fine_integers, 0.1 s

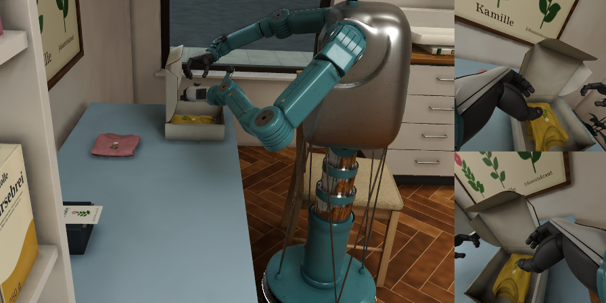R 611 -172 174, -29 84 -47, 95 33 0, 38, tips 15 20 124, 21 73 125, 4 73 125. L 526 74 173, 29 -84 -46, -95 -33 0, 38, tips 15 -21 124, 21 -73 125, 4 -73 125. Base. Camera 32 1519 710, 23 -87 -44, -96 -27 5
61129,-17161,17366,-12451,-17474,-7527,3763,1514,2047,12423,2114,7309,12510,409,7312,12530,52584,7420,17323,18485,-13160,11168,3776,1512,-2063,12425,2086,-7330,12512,428,-7349,12532,0,0,0

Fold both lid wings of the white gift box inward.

61113,-17159,17372,-12450,-17476,-7528,3772,1526,2034,12423,2112,7316,12508,408,7336,12533,52564,7421,17323,18484,-13161,11167,3797,1524,-2050,12425,2099,-7400,12566,414,-7382,12532,-3,-2,0
